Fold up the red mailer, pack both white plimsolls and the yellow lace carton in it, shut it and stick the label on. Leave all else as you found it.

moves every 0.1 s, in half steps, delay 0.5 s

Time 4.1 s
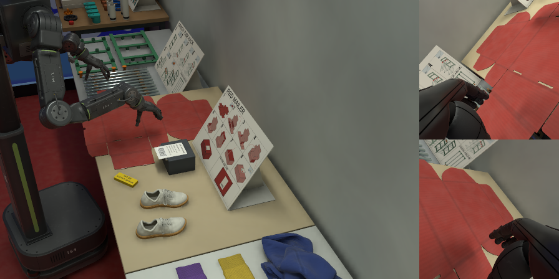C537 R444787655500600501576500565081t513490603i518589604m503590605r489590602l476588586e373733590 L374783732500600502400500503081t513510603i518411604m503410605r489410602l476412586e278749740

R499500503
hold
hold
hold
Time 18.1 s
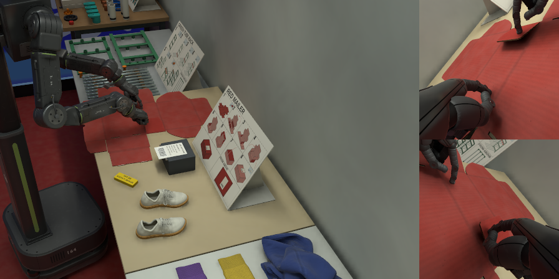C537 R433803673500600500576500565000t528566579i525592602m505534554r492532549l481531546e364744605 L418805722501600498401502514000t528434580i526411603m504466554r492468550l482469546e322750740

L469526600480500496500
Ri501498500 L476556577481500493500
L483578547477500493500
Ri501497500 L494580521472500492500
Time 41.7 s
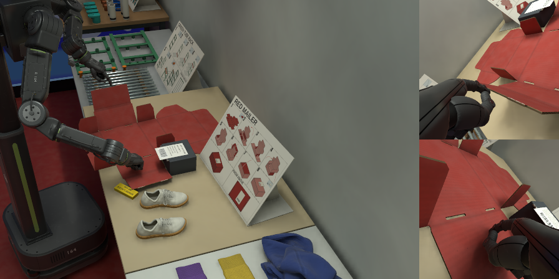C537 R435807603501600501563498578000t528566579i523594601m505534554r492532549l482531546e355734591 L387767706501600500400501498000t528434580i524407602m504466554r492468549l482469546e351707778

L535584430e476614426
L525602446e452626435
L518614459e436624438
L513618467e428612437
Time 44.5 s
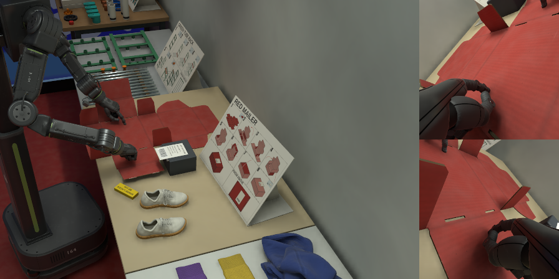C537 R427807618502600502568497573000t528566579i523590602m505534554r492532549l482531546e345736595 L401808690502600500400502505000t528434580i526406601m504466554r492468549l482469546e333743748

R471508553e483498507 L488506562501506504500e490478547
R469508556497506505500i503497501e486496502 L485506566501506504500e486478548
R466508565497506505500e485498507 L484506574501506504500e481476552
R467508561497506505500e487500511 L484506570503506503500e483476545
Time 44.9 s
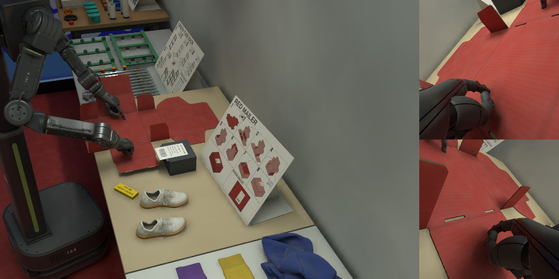C537 R422807629502600502571497570000t528566579i524591603m505534554r492532549l482531546e338738601 L399807701502600499400502509000t528434580i525406602m504466554r492468549l482469546e329741759

R477508541e492502509 L490506547
Ri502497501e497502505 Li498506502
Ri502496501 L497508509501500504500
Ri502497501
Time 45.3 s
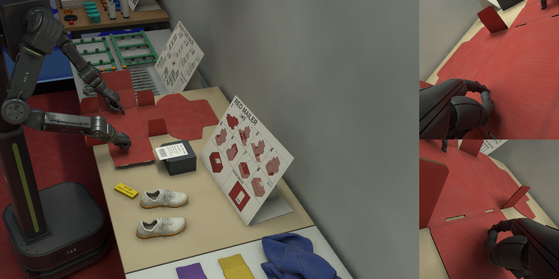C537 R417807639502600501574498567000t528566579i525592602m505534554r492532549l482531546e335737603 L398807712502600499401502514000t528434580i524407602m504466554r492468549l482469546e327737768

Li498506501
Ri501496501 Li499507501
R499492492e505492484
R505460471e508474458 L495510504
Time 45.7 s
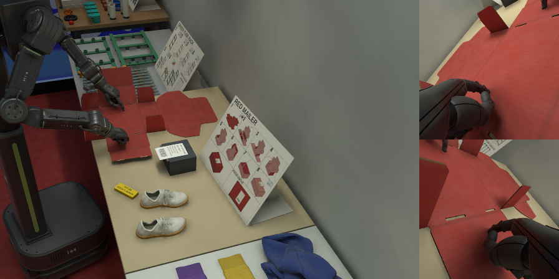C537 R415807644501600501575498566000t528566579i525593602m505534554r492532549l482531546e333737604 L397807717502600499401502516000t528434580i524407602m504466554r492468549l482469546e325735772

R515438443 L495510504i498505502
R523440415i499501500 Li498505502
R529460399i498503499 L495510504
R533478391 Li498506503
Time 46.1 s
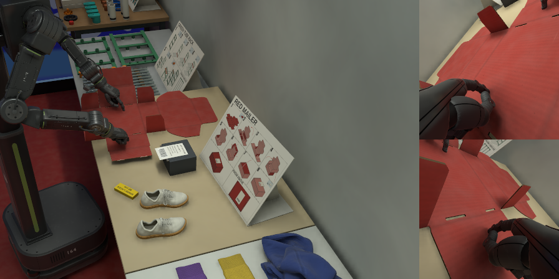C537 R415807644501600501575498566000t528566579i525593602m505534554r492532549l482531546e333737603 L397808717502600499401502516000t528434580i524407601m504466554r492468549l482469546e325735772

R534494389e535454445
R536506388 Li499507503
R531524404 Li499508503
R520544437
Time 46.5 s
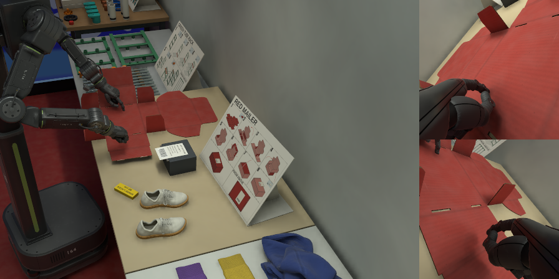C537 R417798632500600500575500566000t528566579i526590603m505534554r492532549l482531546e335731594 L397808717502600499401502516000t528434580i524407601m504466554r492468549l482469546e325735772

R508550472
R500536500
R496516514
R495504516
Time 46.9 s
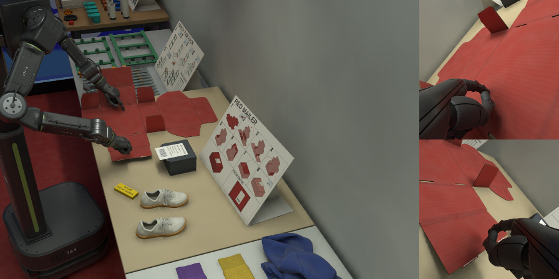C537 R424798610500600501575500566000t528566579i524592602m505534554r492532549l482531546e343721582 L397808717502600499401503516000t528434580i524407602m504466554r492468549l482469546e325735772

R495490516
R495470518
R494454521
R491448526
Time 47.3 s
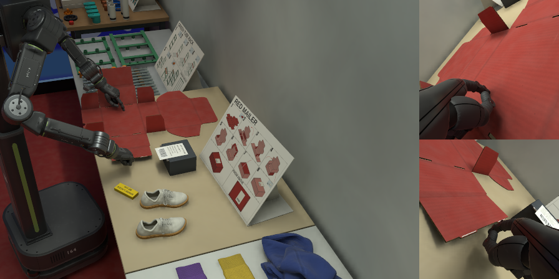C537 R425805607500600501575500566000t528566579i524592602m505534554r492532549l482531546e346724583 L397807717503600499401503516000t528434580i524408602m504466554r492468549l482469546e325735772

R489450533i503502500
R489454537i503502499
R489460543 Li500507502
R486466548i504502499
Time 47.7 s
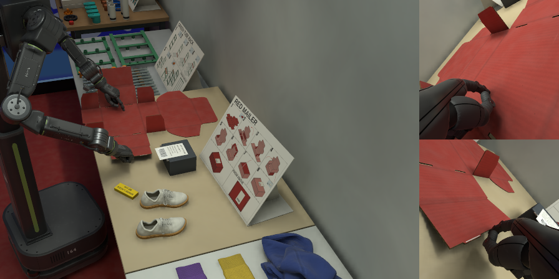C537 R424801610500600500575500566000t528566579i522591602m505534554r492532549l482531546e344722582 L397807717503600499401503516000t528434580i524408602m504466554r492468549l482469546e325735772

R489470537504500501500e484504509
R498476507516500505500i505503499e493502504
R509498470526498509500e504512507
R520534437530498509500e527528512
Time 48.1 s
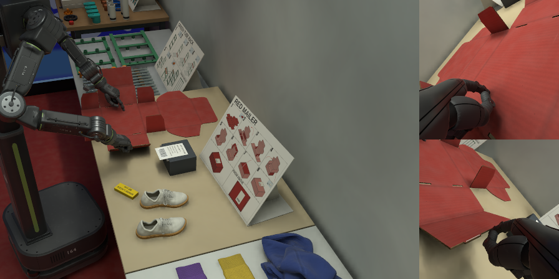C537 R422792616500600500575500566000t528566579i522591602m505534554r492532549l482531546e340720582 L397807717503600499401503516000t528434580i524408602m504466554r492468549l482469546e325735772

R525566425532500509500e544544520
R522584436532500509500
R515586460532500509500i499500500
R505582484532500509500i498499500
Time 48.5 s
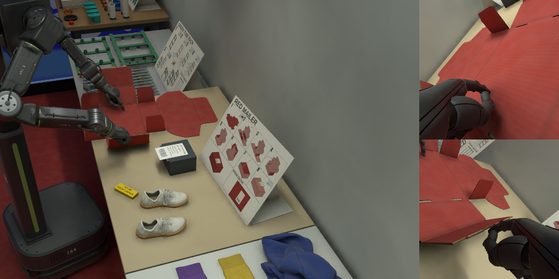C537 R421788619498600506576497565000t528566579i525593602m505534554r492532549l482531546e338720583 L397808717503600499401503515000t528434580i525408602m504466554r492468549l482469546e325735772

R501566497528500508500i497499501
R499538503516500505500
Ri499499500
hold
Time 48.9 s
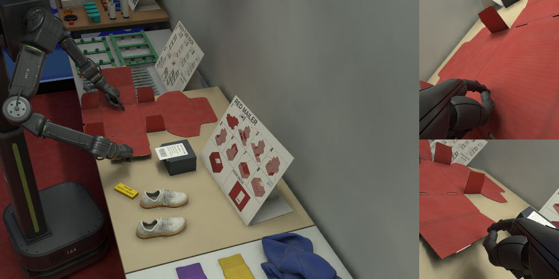C537 R425802607492595529576487564000t528566579i527594601m505534554r492532549l482531546e348730588 L397807717503600499401503515000t528434580i524408602m504466554r492468549l482469546e325735772

hold
hold
R494504508503502501500
R492506515
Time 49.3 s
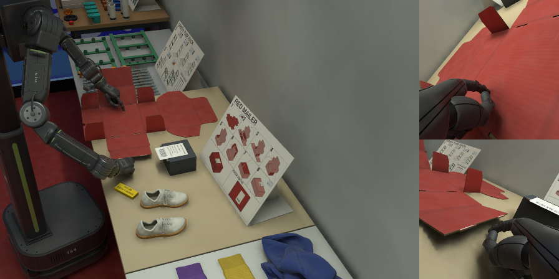C537 R425810607488590541576481562000t528566579i524593602m505534554r492532549l482531546e356735592 L397807717503600499401503515000t528434580i524408602m504466554r492468549l482469546e325735772

R490506520
R492502521
R493494519
R495486518497500499500
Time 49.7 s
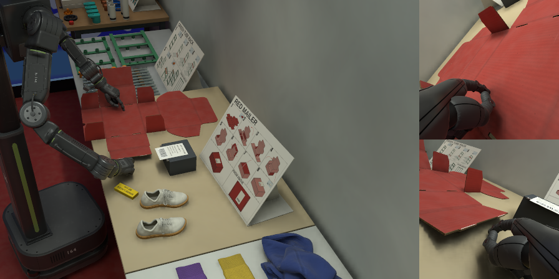C537 R425810607488590541576482562000t528566579i524592602m505534554r492532549l482531546e356736592 L397807717503600499401503515000t528434580i524408602m504466554r492468549l482469546e325735772

R493476523495500497500
R491470532495500497500
R487460544493500498500i500499501
R484450555491500499500
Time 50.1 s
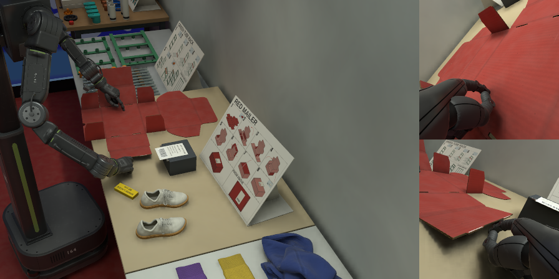C537 R423811610488590542577481561000t528566579i524592602m505534554r492532549l482531546e354736593 L397807717503600499401503515000t528434580i524408602m504466554r492468549l482469546e325735772

R479440567491500497500i500500501
R478434576491500497500i501501500
R474434584
R475438588i501501499 Li499508503
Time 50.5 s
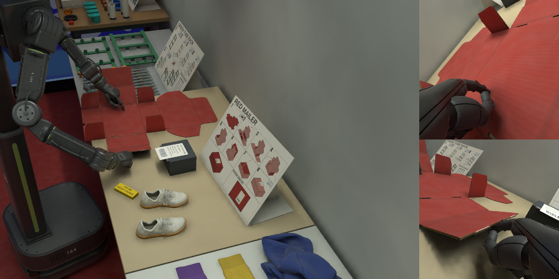C537 R422806616489592539577483562000t528566579i524592602m505534554r492532549l482531546e348734592 L397807717503600499401503515000t528434580i524408602m504466554r492468549l482469546e325735772

R474446590
R479456578
R495468518i502502499
R515480449500498500500
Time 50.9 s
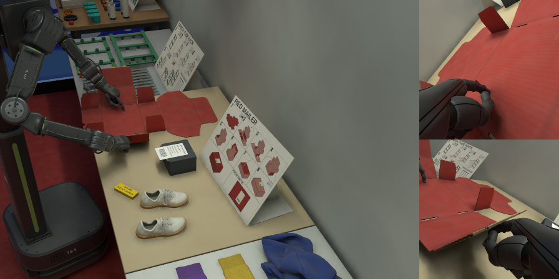C537 R419796626491594533577486563000t528566579i524592603m505534554r492532549l482531546e341730590 L397807717503600499401503515000t528434580i524408602m504466554r492468549l482469546e325735772

R530484402495498497500i502501499 Li499508503
R533482387491500497500 L495504504
R532472389482500495500e507482483 L499470504i498507502
R529460405477500493500e499494496 L504430507i499506502
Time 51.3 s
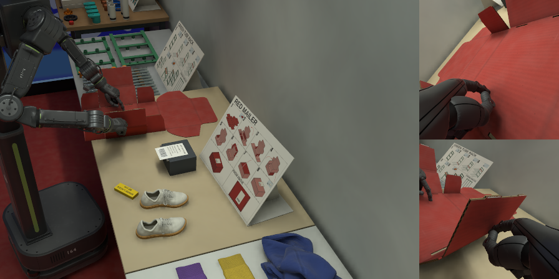C537 R415786640491594533577485563000t528566579i523592602m505534554r492532549l482531546e336727589 L397807717503600499401503515000t528434580i524407602m504466554r492468549l482469546e325735772

R513438454472500490500i499500501e480510517 L509396508i499502500
R496424501470500491500e472512524 L508390506i501496498
R491440519477500495500e476508518 L503422503i501494498
R493468513
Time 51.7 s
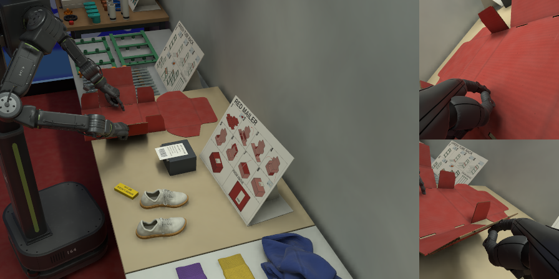C537 R420783622492596528576488564000t528566579i525592601m505534554r492532549l482531546e338722584 L397806717502600499401502515000t528434580i524411604m504466554r492468549l482469546e325735773

R499492503497500499500
hold
hold
hold
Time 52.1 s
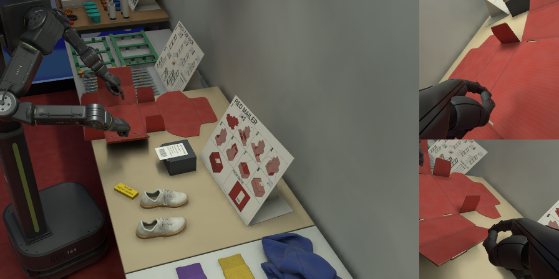C537 R422772617497599512575495565000t528566579i524593602m505534554r492532549l482531546e334723587 L399789718500600500401500515000t528434580i524410603m504466554r492468549l482469546e328728779

hold
R494498502 L497500503
L495500504
hold
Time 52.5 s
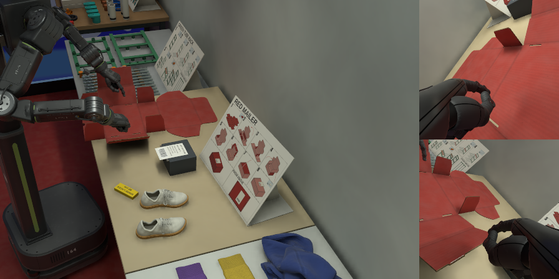C537 R422771617497599510575495565000t528566579i524592602m505534554r492532549l482531546e334723587 L399788718500600500401500515000t528434580i524408602m504466554r492468549l482469546e328727779

hold
hold
hold
Lt500505505i499500500m500501503
Lt498521518i497501501m500501516r500504507l500500502
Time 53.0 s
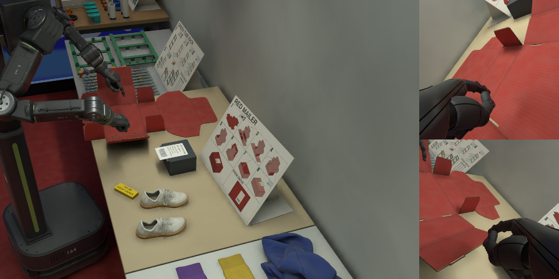C537 R421771617497599511575495565000t528566579i524592602m505534554r492532549l482531546e333723587 L399788719500600500401500515000t528434580i524408602m504466554r492468549l482469546e328727779

Lt492549527i495502502m500481543r499495536l501502521
Lt489559521i495503502m499454547r497465552l498485541
Lt488555507m499445533r494442543l495453540
Lt491536497r496450520l492444520
Lt495519496m500480500r502474502l497461502
Lr503487498l499481494
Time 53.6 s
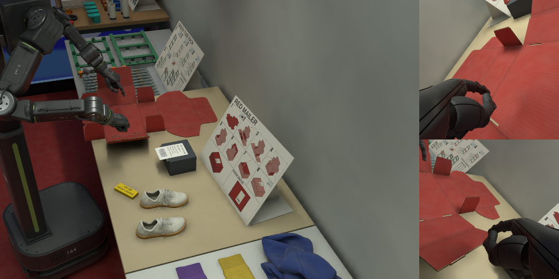C537 R421771617497599511575495565000t528566579i524592602m505534554r492532549l482531546e333723587 L399788719500600500401500515000t527445591i522408603m504468563r492471554l482469547e328727779

hold
Rt499495506i499499500m500500503r500500501
Rt497479519i497499501m500500517r500496507l500499502
Rt492448527i495498501m499519542r499503533l501497519
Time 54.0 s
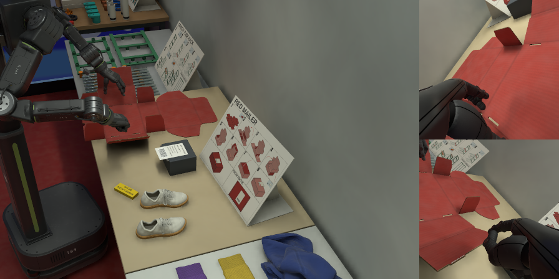C537 R421771617497599511575495565000t528566579i524592602m505534554r492532549l482531546e333723587 L399788719500600500401500515076t515502606i518410604m503417606r487423604l477431592e328727779

Rt489440521i495497502m499545547r498537552l499514540
Rt487443506m499554533r498554545l494547540
Rm499541511r498556520l492557522
Rm500520500r499532501l497541502
